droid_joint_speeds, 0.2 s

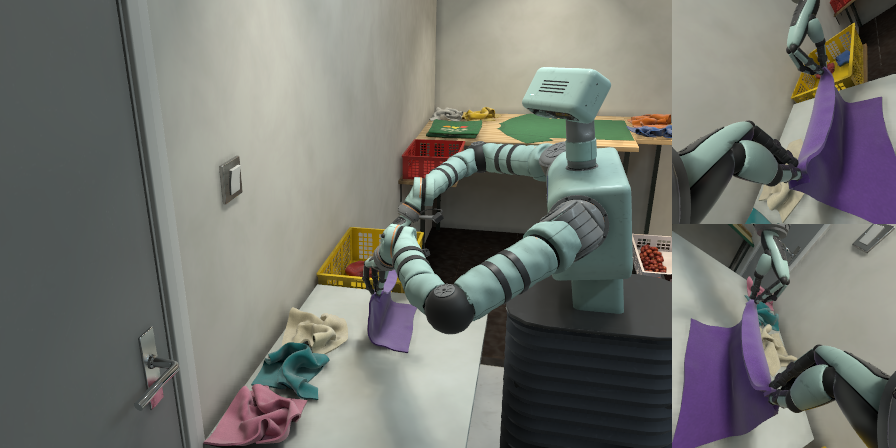R joints 72 59 -70 113 73 -54 47, 501 -81 268, 6 7 -100, 69 72 9, 0, tips 12 31 105, 20 42 106, 4 42 105. L joints 57 57 -51 116 72 -68 51, 499 114 267, 6 -6 -100, -78 62 -9, 0, tips 15 -30 106, 19 -42 106, 3 -40 104. Torso joints 236. Base. Camera 147 1504 997, 29 -89 -36, -96 -29 -3

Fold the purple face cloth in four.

[-0.06, -0.17, -0.04, -0.37, -0.01, 0.18, -0.30, 1.00, 0.000, 0.000, 0.000, 0.000, 0.000, 0.000, 0.000, 0.000, 0.000, -0.03, -0.17, -0.05, -0.37, -0.08, 0.20, -0.29, 1.00, 0.000, 0.000, 0.000, 0.000, 0.000, 0.000, 0.000, 0.000, 0.000, 0.000, 0.000, 0.000, 0.00]
